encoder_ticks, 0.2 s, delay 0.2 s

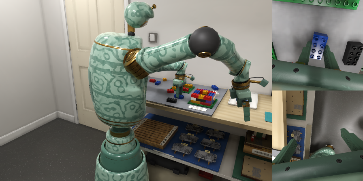R joints -38 127 29 105 115 -59 78, 519 -363 163, 26 -1 -97, -36 -93 -9, 110. L joints 54 39 -58 110 104 -126 53, 441 188 34, 0 -1 -100, -77 -64 1, 30. Torso joints 309. Base. Camera -95 -1096 571, 16 92 -35, 98 -18 -1
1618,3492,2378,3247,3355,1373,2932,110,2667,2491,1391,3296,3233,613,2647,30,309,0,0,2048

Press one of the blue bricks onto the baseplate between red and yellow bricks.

1618,3493,2378,3247,3355,1373,2932,110,2704,2506,1411,3280,3292,572,2467,0,309,0,0,2048
